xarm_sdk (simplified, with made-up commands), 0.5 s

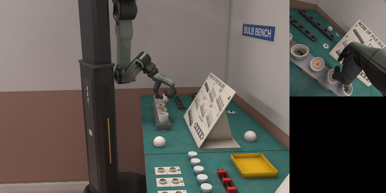R 172 -263 127, 0 -1 -100, 92 -40 1, 10, tips 22 36 128, 24 77 131, 8 52 89, -13 48 79. Base. Camera -735 -1529 593, 50 82 -28, 85 -53 -2
arm.set_servo_cartesian([171.7, -263.3, 127.3, 179.5, 0.5, 66.3])
arm.set_gripper_position(70)
arm.move_thumb(22.0, 36.2, 128.2)
arm.move_index(23.6, 77.3, 130.6)
arm.move_middle(8.3, 52.4, 89.0)
arm.move_ring(-13.3, 48.4, 79.1)
base.move(0.0, 0.0, 0.0)

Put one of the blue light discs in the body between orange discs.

arm.set_servo_cartesian([272.5, -232.1, 91.0, 178.2, -0.2, 83.1])
arm.set_gripper_position(71)
arm.move_thumb(22.0, 36.0, 128.3)
arm.move_index(23.6, 77.6, 130.6)
arm.move_middle(8.3, 52.4, 89.6)
arm.move_ring(-13.3, 48.5, 79.2)
base.move(0.1, 0.0, 0.0)
